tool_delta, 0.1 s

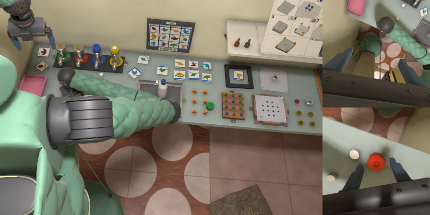R -373 1361 780, 0 100 0, -89 0 -46, 62. L -407 853 707, 0 100 0, 99 0 11, 110. Camera 2200, 5 88 48, 100 -6 0

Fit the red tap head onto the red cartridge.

R500500516 L500500500
